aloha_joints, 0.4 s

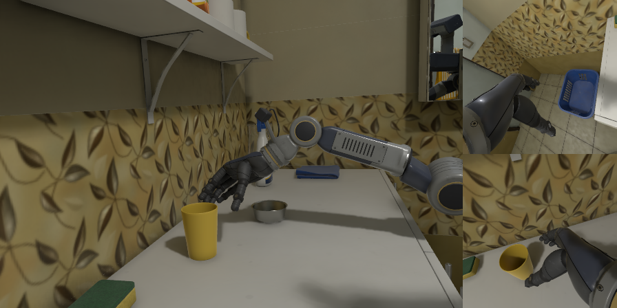R joints 66 42 -22 70 26 -54 47, 533 -653 99, 69 15 -71, 22 -98 0, 93, tips 15 -7 124, 21 101 125, 4 101 125, -12 102 122, -28 101 104. L joints -53 69 33 81 -49 -99 2, 551 -28 248, 0 0 -100, -100 0 0, 96, tips 15 12 123, 21 -106 124, 4 -106 125, -13 -107 122, -28 -104 102. Torso joints 586. Camera 831 0 304, -45 -88 -15, -88 46 -6
[-0.933, 1.204, 0.582, 1.417, -0.851, -1.722, 0.029, 1.00, 0.015, 0.012, 0.123, 0.021, -0.106, 0.124, 0.004, -0.106, 0.125, -0.013, -0.107, 0.122, -0.028, -0.104, 0.102, 1.150, 0.736, -0.384, 1.214, 0.447, -0.940, 0.822, 0.97, 0.015, -0.007, 0.124, 0.021, 0.101, 0.125, 0.004, 0.101, 0.125, -0.012, 0.102, 0.122, -0.028, 0.101, 0.104, 0.586]

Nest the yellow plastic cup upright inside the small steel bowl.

[-0.934, 1.203, 0.582, 1.417, -0.851, -1.722, 0.030, 1.00, 0.015, 0.012, 0.123, 0.021, -0.106, 0.124, 0.004, -0.106, 0.125, -0.013, -0.107, 0.122, -0.028, -0.104, 0.102, 1.058, 0.740, -0.421, 1.209, 0.345, -0.916, 0.968, 0.97, 0.015, -0.007, 0.124, 0.021, 0.102, 0.125, 0.004, 0.101, 0.125, -0.013, 0.102, 0.122, -0.028, 0.101, 0.104, 0.586]
